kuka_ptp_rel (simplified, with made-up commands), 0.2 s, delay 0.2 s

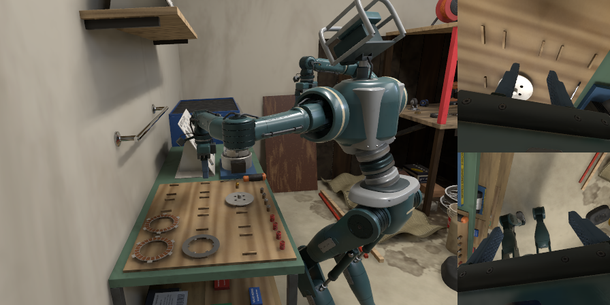R joints 115 43 -91 111 -67 98 -110, 388 -154 287, 0 0 -100, 0 -100 0, 110. L joints 66 90 -68 107 89 -89 72, 363 469 124, -1 0 -100, 82 -58 -1, 47. Torso joints 328. Base. Camera -531 1033 536, 76 -58 -30, -62 -79 -5

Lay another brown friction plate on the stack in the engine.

L: PTP_REL {A1 0.91, A2 4.56, A3 -5.11, A4 -4.53, A5 1.61, A6 4.03, A7 -9.23}
